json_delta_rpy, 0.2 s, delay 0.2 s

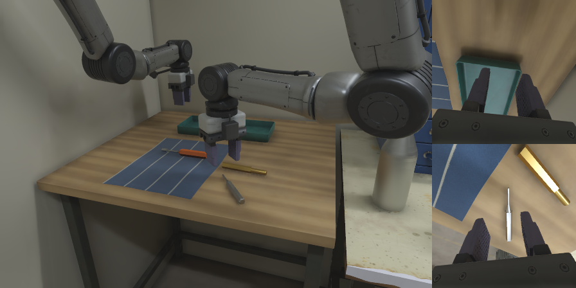R 227 -39 74, 0 0 -100, 82 -57 0, 47. L 544 299 98, 0 0 -100, 99 15 0, 40. Base. Camera -336 -348 372, 80 46 -38, 49 -87 -3

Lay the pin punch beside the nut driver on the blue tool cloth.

{"right": {"position": {"x": -4.1, "y": -6.8, "z": 0.3}, "rotation": {"roll": 0.0, "pitch": 0.0, "yaw": -0.9}}}
